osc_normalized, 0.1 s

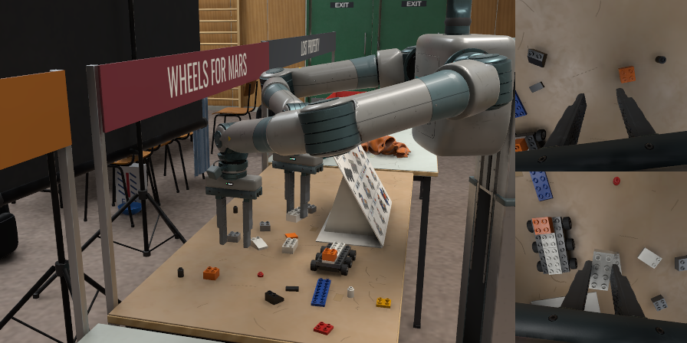R 466 34 126, 0 0 -100, 81 -59 0, 30. L 632 170 102, 0 0 -100, 92 -38 0, 52. Base. Camera 612 1474 623, -3 -97 -26, -100 3 -1

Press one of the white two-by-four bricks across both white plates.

[-0.130, 0.096, -0.025, -0.009, -0.002, 0.075, 1.00, 0.000, 0.000, 0.000, 0.000, 0.000, 0.000, 0.19, 0.000, 0.000, 0.000]
